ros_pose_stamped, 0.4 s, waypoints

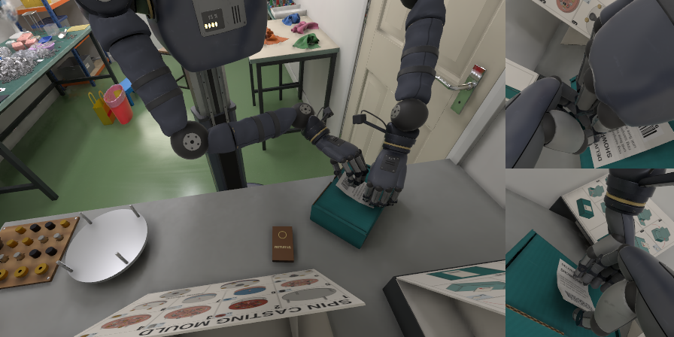R 455 169 106, 45 1 -89, 85 29 44, 37, tips 15 17 124, 21 69 125, 4 69 126, -12 69 122, -28 71 110. L 519 180 88, -2 4 -100, -48 87 5, 8, tips 15 -35 125, 21 -59 125, 4 -58 125, -13 -59 122, -28 -61 109. Base. Camera 733 -257 634, -63 30 -71, 50 86 -9
right_pose: {position: {x: 0.4554, y: 0.1694, z: 0.1062}, orientation: {x: 0.580, y: 0.780, z: 0.142, w: 0.186}}
right_gripper: {position: 0.0370}
right_thumb: {thumb_x: 0.0147, thumb_y: 0.0172, thumb_z: 0.1239}
right_index: {index_x: 0.0210, index_y: 0.0693, index_z: 0.1254}
right_middle: {middle_x: 0.0040, middle_y: 0.0691, middle_z: 0.1256}
right_ring: {ring_x: -0.0121, ring_y: 0.0694, ring_z: 0.1217}
right_little: {little_x: -0.0279, little_y: 0.0708, little_z: 0.1097}
left_pose: {position: {x: 0.5189, y: 0.1799, z: 0.0881}, orientation: {x: 0.250, y: -0.968, z: -0.023, w: 0.004}}
left_gripper: {position: 0.0078}
left_thumb: {thumb_x: 0.0152, thumb_y: -0.0354, thumb_z: 0.1245}
left_index: {index_x: 0.0208, index_y: -0.0585, index_z: 0.1252}
left_middle: {middle_x: 0.0042, middle_y: -0.0579, middle_z: 0.1251}
left_ring: {ring_x: -0.0125, ring_y: -0.0589, ring_z: 0.1217}
left_little: {little_x: -0.0279, little_y: -0.0610, little_z: 0.1094}
base: {forward: 0.0000, left: 0.0000, turn_left: 0.000}

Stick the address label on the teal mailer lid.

right_pose: {position: {x: 0.4540, y: 0.1687, z: 0.1086}, orientation: {x: 0.580, y: 0.780, z: 0.141, w: 0.185}}
right_gripper: {position: 0.0306}
right_thumb: {thumb_x: 0.0147, thumb_y: 0.0236, thumb_z: 0.1244}
right_index: {index_x: 0.0210, index_y: 0.0694, index_z: 0.1254}
right_middle: {middle_x: 0.0040, middle_y: 0.0694, middle_z: 0.1250}
right_ring: {ring_x: -0.0121, ring_y: 0.0699, ring_z: 0.1218}
right_little: {little_x: -0.0272, little_y: 0.0725, little_z: 0.1097}
left_pose: {position: {x: 0.5179, y: 0.1810, z: 0.0835}, orientation: {x: 0.250, y: -0.968, z: -0.026, w: 0.006}}
left_gripper: {position: 0.0113}
left_thumb: {thumb_x: 0.0152, thumb_y: -0.0348, thumb_z: 0.1247}
left_index: {index_x: 0.0210, index_y: -0.0618, index_z: 0.1264}
left_middle: {middle_x: 0.0041, middle_y: -0.0615, middle_z: 0.1271}
left_ring: {ring_x: -0.0126, ring_y: -0.0586, ring_z: 0.1217}
